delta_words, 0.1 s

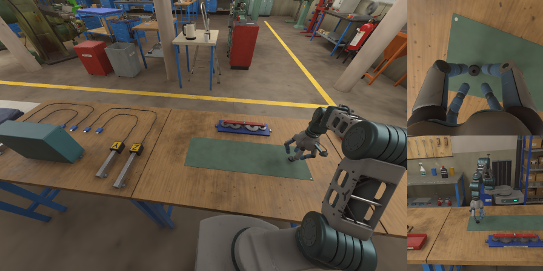R 495 637 447, 0 100 0, -82 0 58, 46, tips 0 -33 157, 33 0 158, 0 32 158, -32 0 157. Base. Camera 697, 0 74 68, 100 0 0

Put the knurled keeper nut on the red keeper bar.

R right 2 down 9 away 1 close 9t500505499i493500498m500492498r507500499 B500500500
